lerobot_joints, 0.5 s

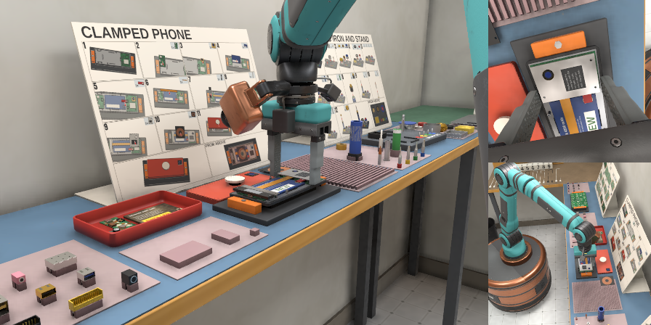R joints 56 15 94 0 70 -134, 471 -613 40, 0 -1 -100, -98 20 0, 71. Camera 179 99 248, 47 -85 -24, -88 -48 -1
{"j1.pos": 56.2, "j2.pos": 15.2, "j3.pos": 93.7, "j4.pos": -0.2, "j5.pos": 70.4, "j6.pos": -134.5, "grip.pos": 65}

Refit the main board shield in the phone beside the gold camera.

{"j1.pos": 56.4, "j2.pos": 15.3, "j3.pos": 92.5, "j4.pos": -0.2, "j5.pos": 71.5, "j6.pos": -134.8, "grip.pos": 65}
